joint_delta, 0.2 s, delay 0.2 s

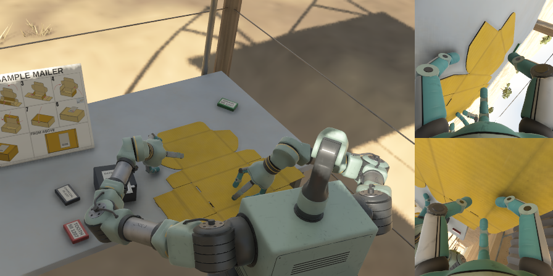R joints 60 42 -69 122 -139 85 45, 459 -79 36, 22 45 -87, -97 -1 -25, 50, tips 0 -33 147, 28 16 146, -29 16 147. L joints 58 34 -55 80 -116 58 13, 675 115 56, 48 -63 -61, 85 17 49, 97, tips 0 56 147, 49 -29 147, -49 -28 147. Torso joints 306. Base. Camera -678 631 1291, 71 -35 -62, -35 -93 12

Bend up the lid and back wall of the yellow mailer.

R475497492490483479499501t500500500i501500500m500500500 L500500500500500500500501t500500500i501500500m500500500 B500500500
